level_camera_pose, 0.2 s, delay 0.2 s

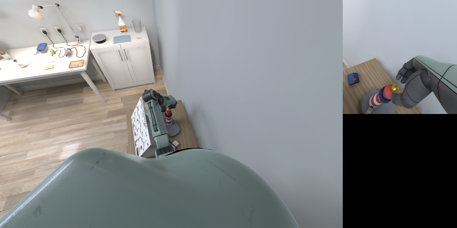R -25 777 544, 1 100 1, 85 -1 52, 41, tips 20 26 149, 31 86 150, 8 86 150, -13 48 80. Base. Head 35 58. Camera 1803, 0 85 53, 100 0 0
R494694386501600501585499552041t500500500i500500500m500500500r500500500 B500500500 E500500

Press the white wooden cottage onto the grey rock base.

R494690386501600500585499552045t500498500i500502500m500502500
